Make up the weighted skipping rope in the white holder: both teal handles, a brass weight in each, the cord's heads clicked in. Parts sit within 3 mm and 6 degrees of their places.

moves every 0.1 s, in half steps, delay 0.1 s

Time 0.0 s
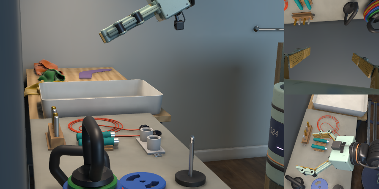C513 R474534534415549484512488401176e595389579

hold
R498504509504502498500
R496512523508504497500
R494528540516504491500
R492544554525506484500
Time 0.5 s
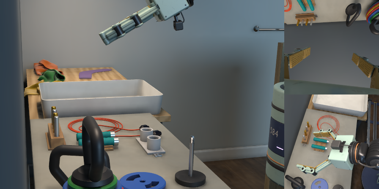C513 R474537539416553489510495401176e594389580

R489556560527506479500
R492566563525504474460
R494572567524504470460
R493574568522504469460
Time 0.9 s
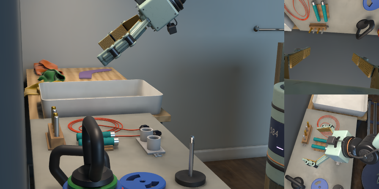C513 R472551553427568502508512401174e587391580

R491574564517502469460
R494576561509500468460
R495572560505498470460
R496568555501496474460
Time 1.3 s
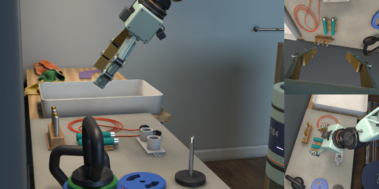C513 R470567567444582508512518402119e575396584

R496562550500496479460
R496560547499498480460
R495556541496498483460
R498554541494496486469
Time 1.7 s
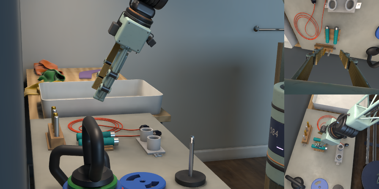C513 R469580577457590505517514403061e563402589

R498554541494496489500
R497568548492494488500
R496582553489494488500
R496578550488494489500
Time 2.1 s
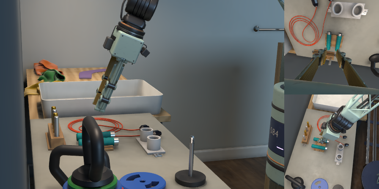C513 R468595587465594498522506403044e550410598

R499566537490496494500
R501550523494498498500
R502536510499498499500
R501516501
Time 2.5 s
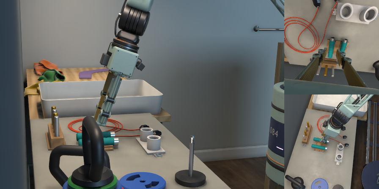C513 R469607593470595491525499403044e540418604

R500504500
hold
hold
R499502501500500500500
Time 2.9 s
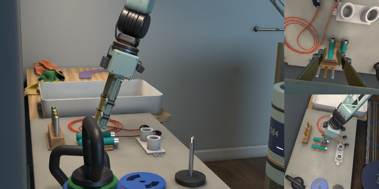C513 R469607593469595492525500403044e540418604

R497506500501500499500
R492516501
R489522501
R486528501
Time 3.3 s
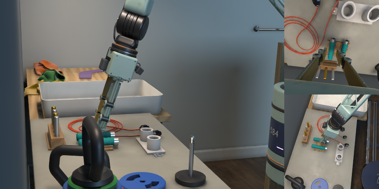C513 R467611593470595492525500403044e537421603

R487530499
R489528498
R490520499
hold
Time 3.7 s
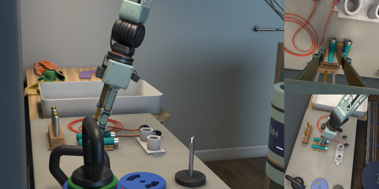C513 R465617593471595492525500403044e532426603

hold
R500498500
R500500500500500503475
hold
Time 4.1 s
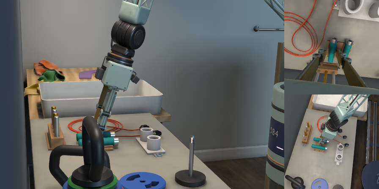C513 R465617593470595492525500403044e531426603

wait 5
R500500500500500500490
hold
hold
hold
hold
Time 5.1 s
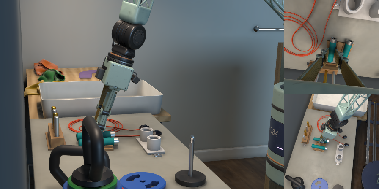C513 R465617593470595492525500403027e532426603

R500498500
R503492500
R514472499497504500500
R528454498494508500500
R542452497484516500500
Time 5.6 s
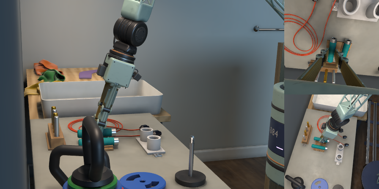C513 R468611593469595491522498403027e537421604

R549464493476524500500
R549476490472526499500
R545480489471526496500
R540486488471526493500
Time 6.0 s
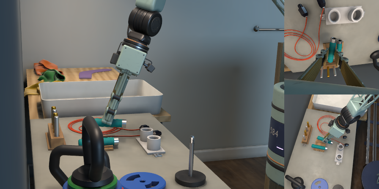C513 R477603591466592481503480402027e544414609

R536488486471526493500
R532488488470526492500
R531488490470524492500
R531490490470522489500
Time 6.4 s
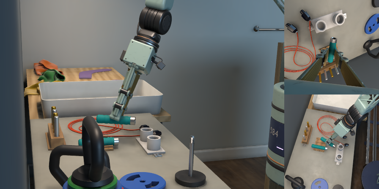C513 R484600588465588469482461410027e546412615

R528490490471524488500
R528492490471524488500
R525492490471522488500
R524492491471522485500
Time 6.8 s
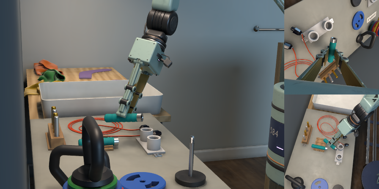C513 R490598586465583457463446425027e546412621

R525492490471520485500
R525492490471520485500
R522492490471520482500
R521494492472520480500
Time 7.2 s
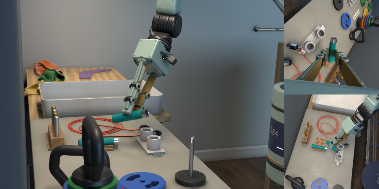C513 R495596584467577446444438445027e544414627

R521496492472518480500
R522496493472518480500
R521494492472518480500
R519494493470516479500
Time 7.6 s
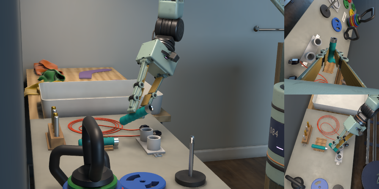C513 R500595582468570436428438468027e541418634

R519496493472516478500
R518498495472514478500
R519496493473514476500
R518498495473514476500
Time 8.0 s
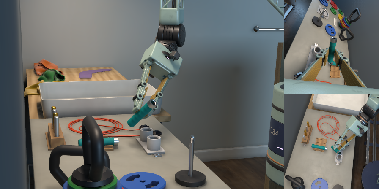C513 R504594581471561426416448489027e536424641

R518498495473514476500
R517500496473512476500
R518498495473510473500
R518498495473510473500
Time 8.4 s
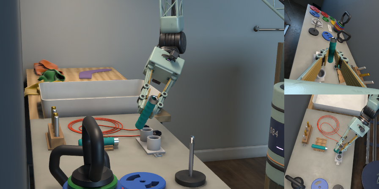C513 R509594580474551418407464507027e531432648

R515500498473512473500
R514502499474510475500
R514504499474508475500
R513506501477508474500
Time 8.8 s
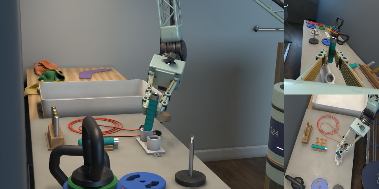C513 R512594579476540412403486520027e525442656

R512506505482506478500
R507508507486504485500
R503510508492504491500
hold
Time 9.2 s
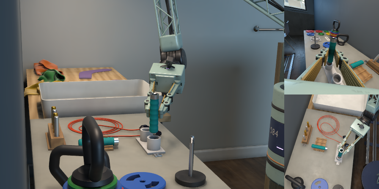C513 R513596580477534409403501525027e521450662

hold
hold
R501508499494500500500
R500518497487500502500
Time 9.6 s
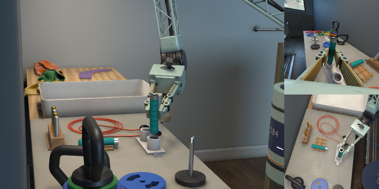C513 R514596580477533408403501525027e520451663

R500526497
R501528499493500502500
R503536500
R500544500
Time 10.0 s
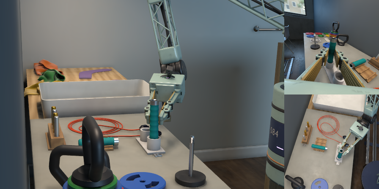C513 R514603580476527407403501525027e514464666

R500538500
R500526500503500500515
hold
R500502500
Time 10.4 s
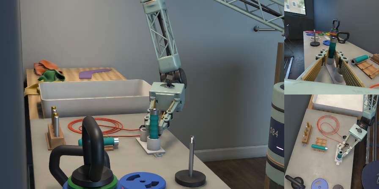C513 R514609580477527406403501525032e511471668

hold
hold
hold
R505496518
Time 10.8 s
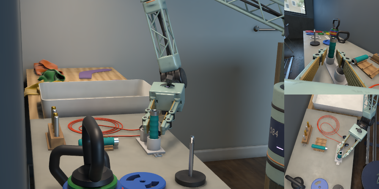C513 R514609580477527407403501525042e511470667

R505490537501502499500
R492482549507510498500
R474480544515516495500
R466482532521520492500
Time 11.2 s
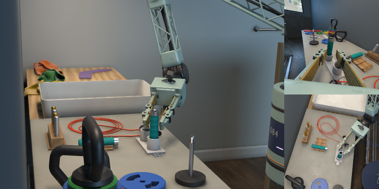C513 R512606589471533410405502532042e518462673

R465488515526522488500
R465492504529524488500
R466492499529524488503
R464496495529524486500
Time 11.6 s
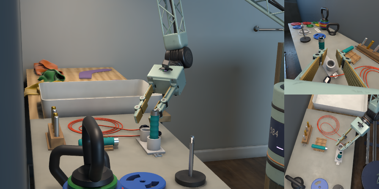C513 R504603591460551424412502547042e525443660

R463498491529524486500
R462496488529526488500
R462498488528528487500
R464498484525528487500
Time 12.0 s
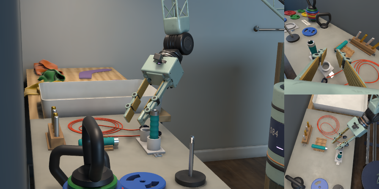C513 R496603589455568443422501563045e532427638

R461500484525530487500
R462502482522532487500
R463500481519534488500
R463502478516536488500
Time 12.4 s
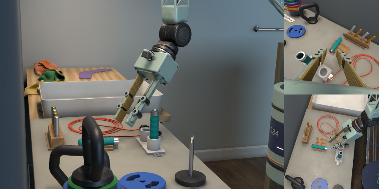C513 R488603586452580463438498578045e539418617

R465504477513536488500
R463506478508536488500
R465506479505536488500
R472506480504532490500
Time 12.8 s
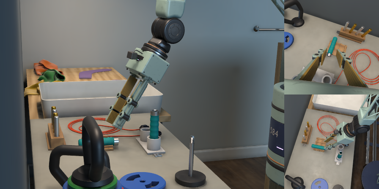C513 R480604582453586480460499592045e542416601

R476508482502526494500
R479510487501518496500
R484512491500512497500
hold
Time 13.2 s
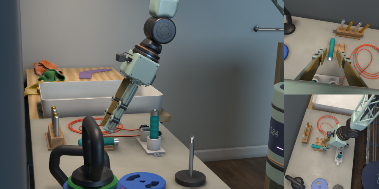C513 R476607579455588488474500597045e542417594

hold
hold
R500502500
hold
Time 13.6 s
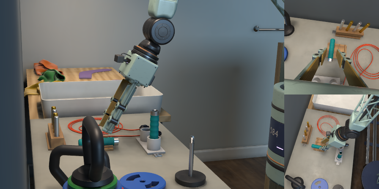C513 R475607579454588488475500597045e542417594

hold
R493514499
R484530497
R478540494
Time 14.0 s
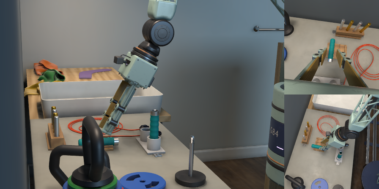C513 R474610578455588488475500597045e539420593

R481534494
R486528495
R489520498
R496510499
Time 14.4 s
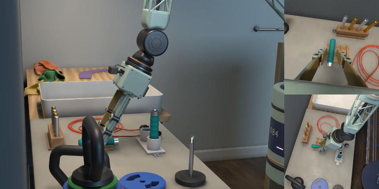C513 R470616577454588488475500597045e533426592

hold
R500500500
R500500500500500500474
hold
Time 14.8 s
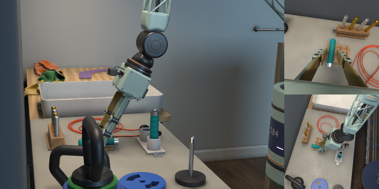C513 R470617577454588488475500597045e532427592

hold
hold
hold
hold
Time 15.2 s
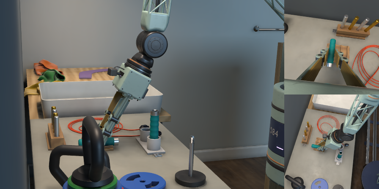C513 R470617577454588488475500597027e533427592

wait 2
R500480500500502500500
R503460503499504499500
R515450510499512492500
R521452519499522483500
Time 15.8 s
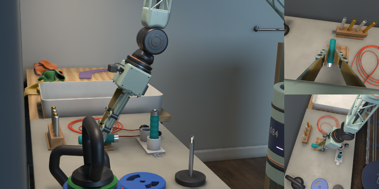C513 R471611578455588489477501597027e539420593

R530460521499528477500
R531470522497530473500
R529480518494530473500
R528482520493530475500
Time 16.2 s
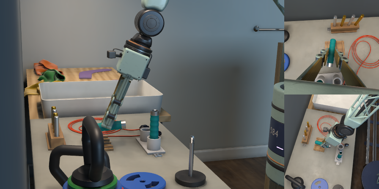C513 R477603582468595494499505600027e547413595

R528482520490530475500
R527484518487528475500
R525488517487528475500
R524488516487528475500
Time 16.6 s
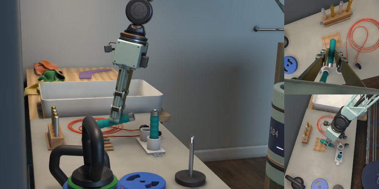C513 R483600586484598492522512597027e549410601

R524490516484526475500
R521490516483526477500
R521492516483526477500
R522492514482526476500
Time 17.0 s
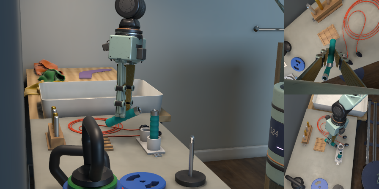C513 R488597589498599483544516588027e547411609

R522494514482526476500
R519494514480526477500
R519494514479526479500
R521494513477524477500
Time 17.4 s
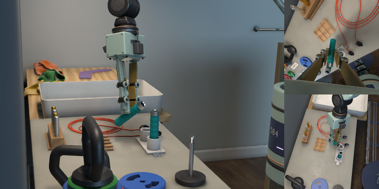C513 R493595592510595469563518575027e544414618

R521494513477524477500
R518496513477524477500
R518496513477524477500
R518496513476524479500
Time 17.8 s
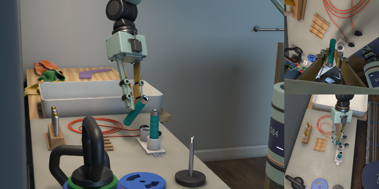C513 R497594595517586452579518559027e539419630

R518498510476522479500
R516498512476522479500
R516500512476522479500
R518498510473522479500
